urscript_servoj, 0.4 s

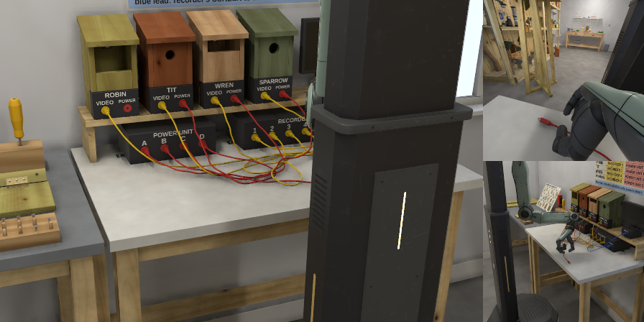R joints 29 -5 94 -42 -110 157, 259 -295 49, 0 -51 -86, -100 4 -2, 13, tips 22 34 129, 23 79 131, 8 52 89, -13 48 79. Torso joints 774. Base. Camera -967 624 630, 86 -35 -36, -38 -93 1
servoj([0.5000, -0.0816, 1.6451, -0.7274, -1.9149, 2.7371])
rq_move(227)
set_thumb([0.022, 0.034, 0.129])
set_index([0.023, 0.079, 0.131])
set_middle([0.008, 0.052, 0.089])
set_ring([-0.013, 0.048, 0.079])
set_torso([0.774])
set_base([0.000, 0.000, 0.0000])

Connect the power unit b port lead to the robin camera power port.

servoj([0.5312, -0.0347, 1.5446, -0.7149, -1.9257, 2.8075])
rq_move(226)
set_thumb([0.022, 0.033, 0.129])
set_index([0.023, 0.078, 0.131])
